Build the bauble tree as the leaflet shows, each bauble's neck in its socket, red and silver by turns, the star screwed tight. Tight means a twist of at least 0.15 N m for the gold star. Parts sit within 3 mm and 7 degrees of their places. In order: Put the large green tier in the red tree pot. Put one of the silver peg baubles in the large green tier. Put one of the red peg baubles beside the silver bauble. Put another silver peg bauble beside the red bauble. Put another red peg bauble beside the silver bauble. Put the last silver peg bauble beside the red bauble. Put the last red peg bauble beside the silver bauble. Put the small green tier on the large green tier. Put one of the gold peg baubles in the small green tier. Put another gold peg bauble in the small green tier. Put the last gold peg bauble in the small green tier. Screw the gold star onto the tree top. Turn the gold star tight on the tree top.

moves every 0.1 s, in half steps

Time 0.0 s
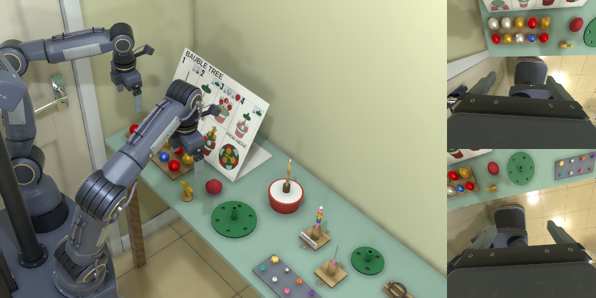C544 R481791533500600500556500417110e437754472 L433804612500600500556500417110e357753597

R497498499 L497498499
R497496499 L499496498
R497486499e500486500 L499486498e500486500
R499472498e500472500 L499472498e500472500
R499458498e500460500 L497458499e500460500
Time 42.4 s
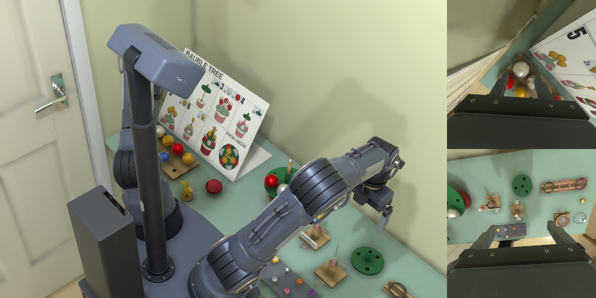C544 R598809503500600500563500423110e551720448 L440855658500600500599500485056e445744600

L498536494
L498550494
L499550496
L499544498
L499534498
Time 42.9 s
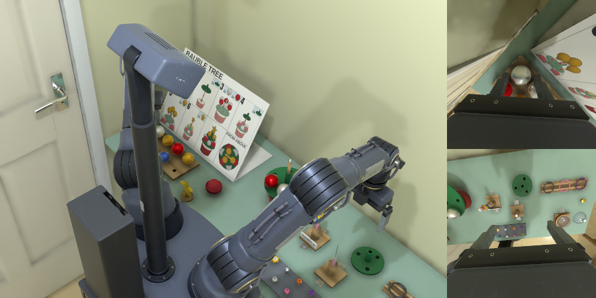C544 R598810503500600500563500423110e551720448 L440867658500600500599500485056e446751604

L501520497
L501508497
hold
L499500498
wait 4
L499498498
hold
hold
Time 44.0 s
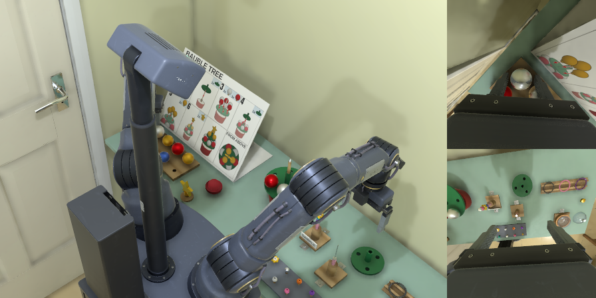C544 R598809503500600500563500423110e551720448 L440870658500600500599500485056e446753605

L499498498
hold
hold
L499498498500500500460
L499498498500500500460
L499498498500500500460
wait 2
L499498498500500500460
L499498498500500500490
L499498498500500500490
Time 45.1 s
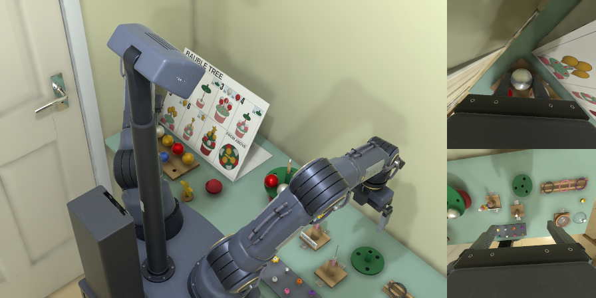C544 R598809503500600500563500423110e551720448 L439870658500600500599500485044e446753606

L501484497502500499490
L501458497
L506432494
L514414488
L524406482498498501500
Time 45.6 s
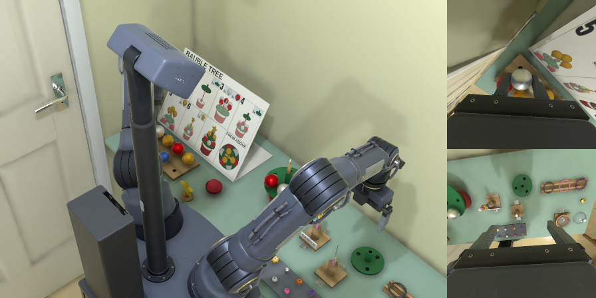C544 R598809503500600500563500423110e551720448 L441858657500600501599500485044e446745600

L531400474
L541404468500498500500
L553410460500498500500
L566424451
L576442444497498499500
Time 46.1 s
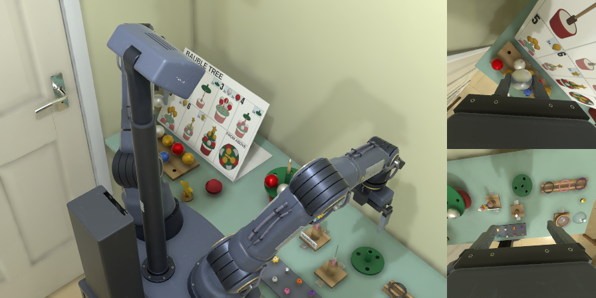C544 R598809503500600500563500423110e551720448 L453835649500600501599500487044e448729585

L583464440499496498500
L589480435
L590490433500498500500
L591496434
L591498434
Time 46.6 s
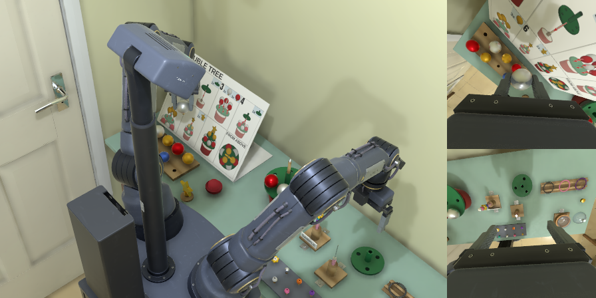C544 R598810503500600500563500423110e551720448 L476830633500600500599500489044e452722576

L591498434499498498500
L588498434
L590498433500498500500
L589500435
L593500433
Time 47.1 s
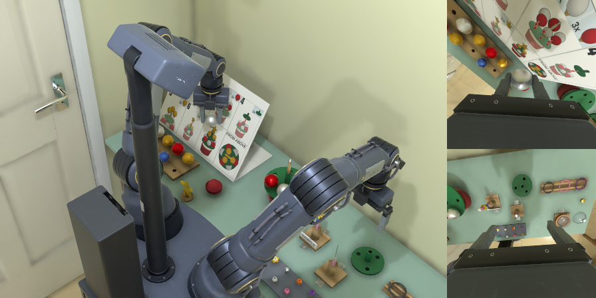C544 R598810503500600500563500423110e551720448 L499830616500600500600500490044e459721571

L591498434499498498500
L588498434
L591498434499498498500
L589500435
L591498434500498500500
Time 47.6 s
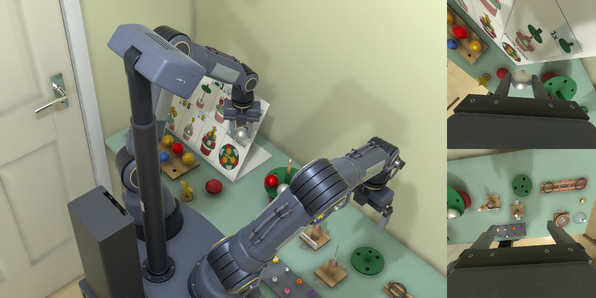C544 R599810503500600500563500423110e551720448 L523830600500600500600500492044e472721567

L590498433
L586500438
L583502440499498498500
L568508450
L549516465
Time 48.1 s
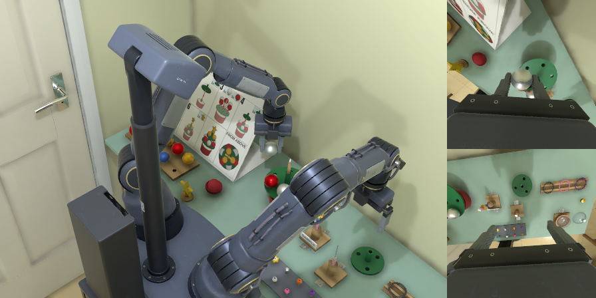C544 R599810503500600500563500423110e551720448 L545831584500600500600500494044e486725561

L525518481
L509512492
hold
L498500501
hold
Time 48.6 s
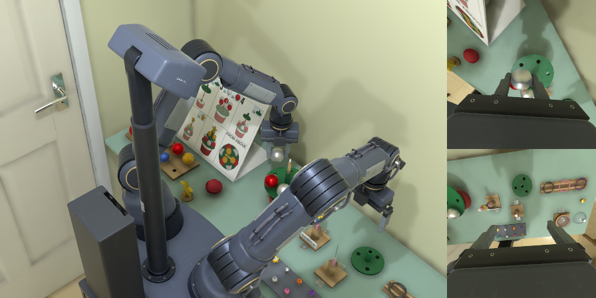C544 R599810503500600500563500423110e551720448 L549833582500600500600500494044e490727560

hold
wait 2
L496498501
L494500502
hold
hold
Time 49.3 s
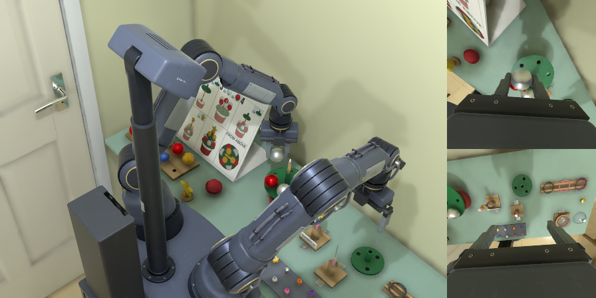C544 R599810503500600500563500423110e551720448 L548834582500600500600500494044e490727560

hold
L497522499
L497548499
L497560499
L499554498
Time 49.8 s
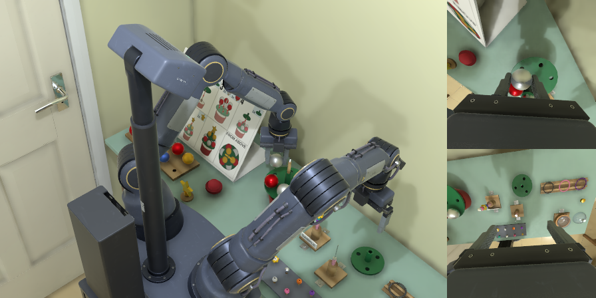C544 R599810503500600500563500423110e551720448 L548842582500600500600500494044e494730562

L498540497
L497530499
L497522499
L498516501
L497510499
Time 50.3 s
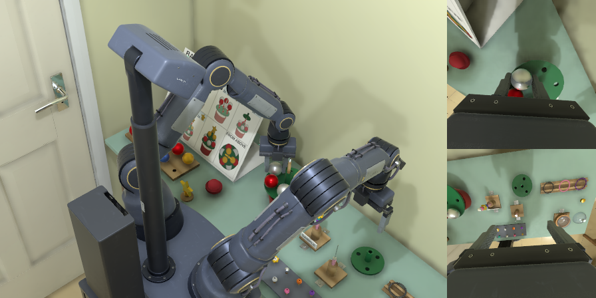C544 R599810503500600500563500423110e551720448 L548850582500600500600500494044e498734563

hold
hold
L497500499501500502512
hold
L497500499500500500500
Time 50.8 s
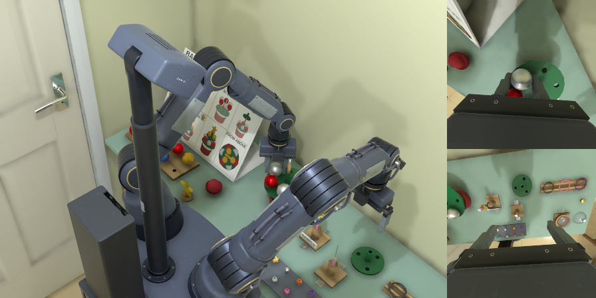C544 R599810503500600500563500423110e551720448 L549850582500600500600500494044e498734563

hold
hold
hold
L497484499
L498460501
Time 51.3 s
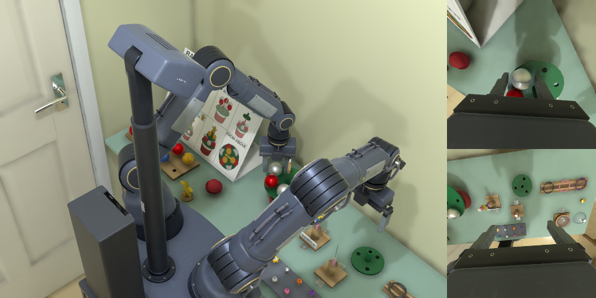C544 R599810503500600500563500423110e551720448 L548848582500600500600500494056e498734563

L494438502
L489428505
L463438517500502500500
L431464537
L402486551500504500500
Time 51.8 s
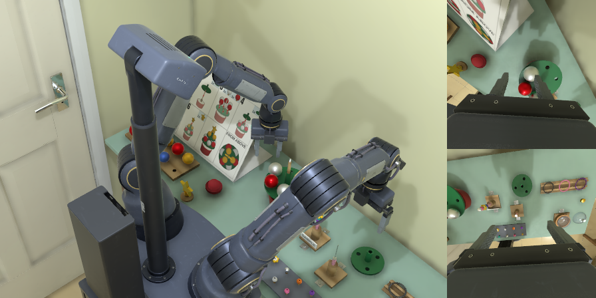C544 R599810503500600500563500423110e551720448 L539835587500600500600500492056e486726562

L394496557
L394498554500504500500
L399498553
L396498553501504502500
L394500554
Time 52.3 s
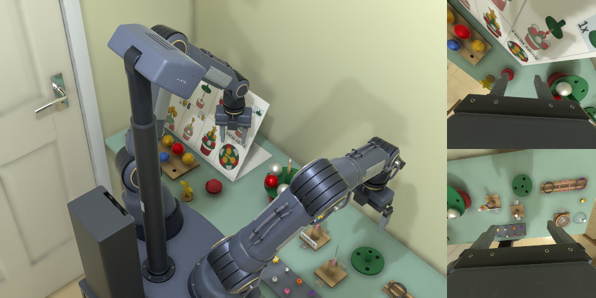C544 R599810503500600500563500423110e551720448 L512834601500600500599500489056e468721568

L396500553500504500500
L395498556
L399500553500504500500
L397504555
L400512552501502502500
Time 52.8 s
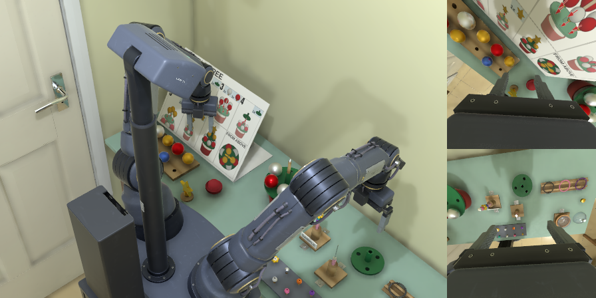C544 R599810503500600500563500423110e551720448 L486835615501600500599499486056e454720571

L400524552501502502500
L412544545
L436568533500502500500
L457580522
L476572511
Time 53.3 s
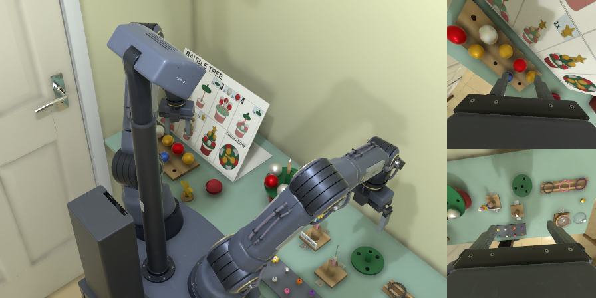C544 R599810503500600500563500423110e551720448 L468851625500600499599499484056e453726582

L488548503
L494524499
L499506498
hold
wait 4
L502498496
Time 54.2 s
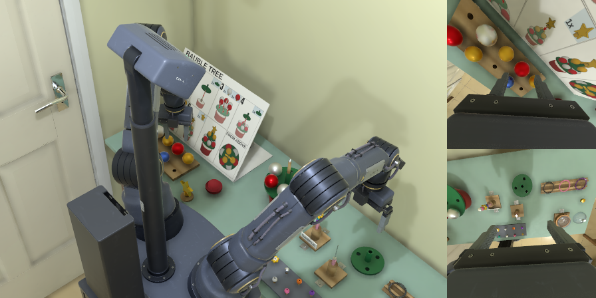C544 R598810503500600500563500423110e551720448 L467855625500600500599500484056e454730586

hold
hold
hold
L499518498
L501536497
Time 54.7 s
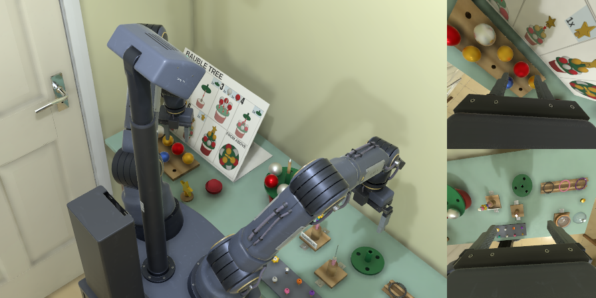C544 R598810503500600500563500423110e551720448 L468858625500600500599500484056e455731587

L501548497
L501548497
L499544498
L499536498
L499520498
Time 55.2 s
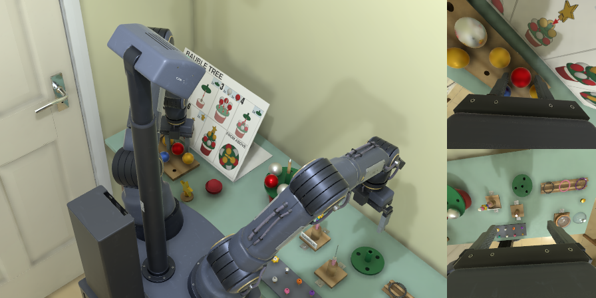C544 R598810503500600500563500423110e551720448 L468869624500600500599500484056e458738594

L499508498
L499502498
L499500498
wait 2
L499498498500500500460
L497498499500500500460
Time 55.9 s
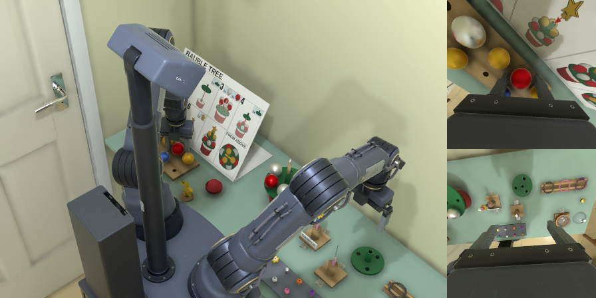C544 R598810503500600500563500423110e551720448 L468870624500600500599500484056e458739595

L497498499501500502460
L499498498500500500460
L501500497500500500490
L499500498500500500490
L499484498500500500490
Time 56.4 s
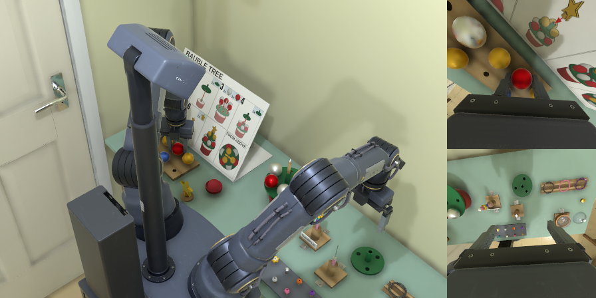C544 R598810503500600500563500423110e551720448 L468870625500600500599500484044e459739595

L499458498
L506430494500504500500
L514412486500510500500
L525402481500516500500
L534396475500518500500
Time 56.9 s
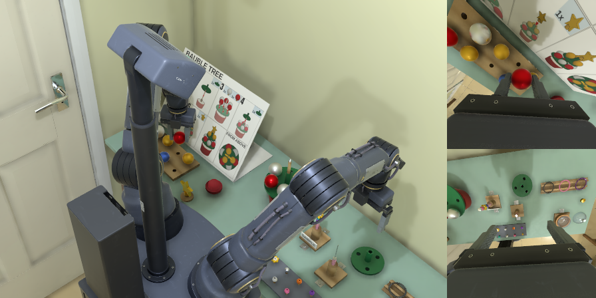C544 R598810503500600500563500423110e551720448 L471852623500600500598500478044e455728583

L545400467500522500500
L557408459500524500500
L570428450498526501500
L582450443498526501500
L592468436500526500500
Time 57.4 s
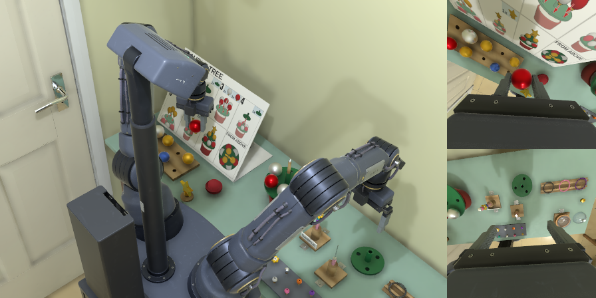C544 R598810503500600500563500423110e551720448 L487832612500600500591500458044e450719569

L596486435500524500500
L598496437500522500500
L602498444499520498500
L602498451499518498500
L607498455499518498500
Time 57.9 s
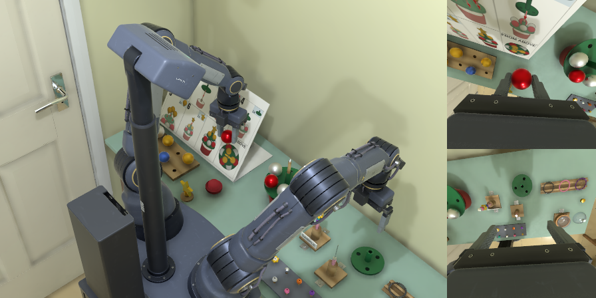C544 R599810503500600500563500423110e551720448 L513830597499600500581500441044e462719568

L607500462499518498500
L610500467501518497500
L609500473502516499500
L614498472500516500500
L609500475500516500500
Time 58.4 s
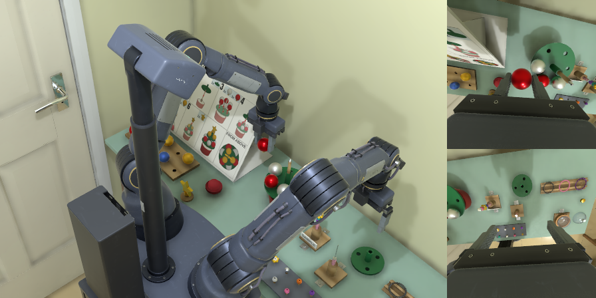C544 R599810503500600500563500423110e551720448 L542830589499600500571501430044e481726568

L603502477499514498500
L586506481501512497500
L560516486501508497500
L532520493502506499500
L511512498
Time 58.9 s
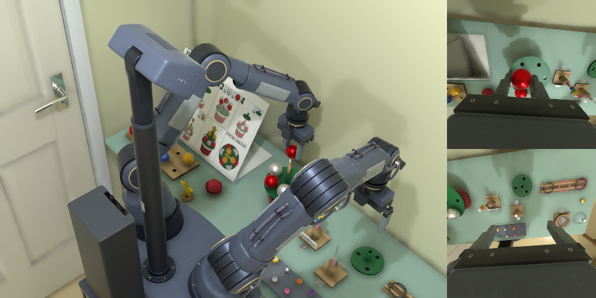C544 R599810503500600500563500423110e551720448 L561833585500600500564500423044e496735567

L502504499
L497500499
hold
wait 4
L496500501
hold
